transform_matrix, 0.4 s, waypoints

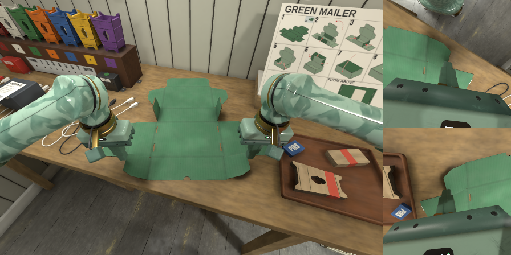R 418 -168 61, 0 7 -100, -1 100 7, 0. L 413 194 61, 0 -6 -100, -1 100 -6, 0. Base. Head 0 49. Camera 162 0 467, 66 0 -75, 0 -100 0
right matrix: -1.000 -0.008 -0.002 0.418 -0.008 0.998 0.069 -0.168 0.002 0.069 -0.998 0.061; gripper: 0.000
left matrix: -1.000 -0.009 0.000 0.413 -0.009 0.998 -0.059 0.194 0.001 -0.059 -0.998 0.061; gripper: 0.000
base: 0.000 0.000 0.000
head: -0.002 0.851

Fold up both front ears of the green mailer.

right matrix: -1.000 -0.009 0.006 0.419 -0.008 0.979 0.206 -0.199 -0.007 0.206 -0.979 0.040
left matrix: -1.000 -0.010 -0.004 0.412 -0.009 0.979 -0.204 0.224 0.005 -0.204 -0.979 0.040
